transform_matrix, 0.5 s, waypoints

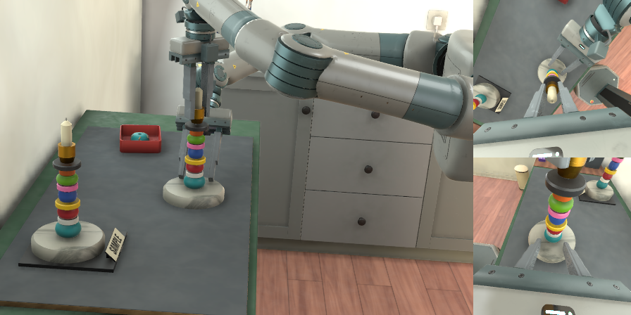R 682 73 53, 1 71 -70, 100 -1 0, 58. L 683 109 215, 0 0 -100, -70 -71 0, 31. Camera 488 1752 743, 6 -93 -36, -99 -8 6
right matrix: 0.005 1.000 0.006 0.682 0.701 -0.007 0.713 0.073 0.713 0.001 -0.701 0.053; gripper: 0.058
left matrix: 0.712 -0.702 -0.001 0.683 -0.702 -0.712 0.003 0.109 -0.002 -0.001 -1.000 0.215; gripper: 0.031

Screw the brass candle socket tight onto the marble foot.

right matrix: 0.005 1.000 0.002 0.681 0.711 -0.005 0.704 0.072 0.704 -0.002 -0.711 0.047
left matrix: 0.731 -0.682 -0.003 0.684 -0.682 -0.731 0.003 0.107 -0.004 0.000 -1.000 0.212; gripper: 0.043
